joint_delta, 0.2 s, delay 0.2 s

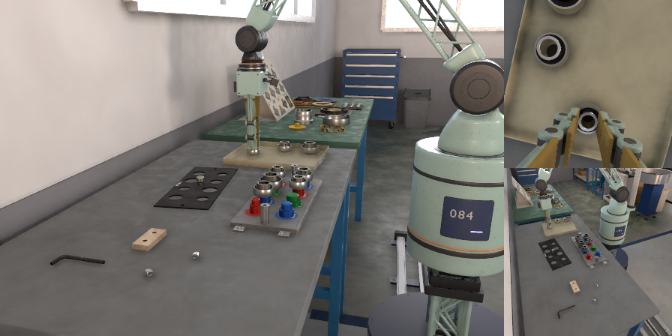R joints 96 34 116 0 30 -11, -37 -668 851, 0 0 -100, 100 9 0, 28. Torso joints 37. Base. Camera 1432 -188 1218, -91 -30 -29, -31 95 -1

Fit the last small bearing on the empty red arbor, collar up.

R457459514500527542472 B500500500
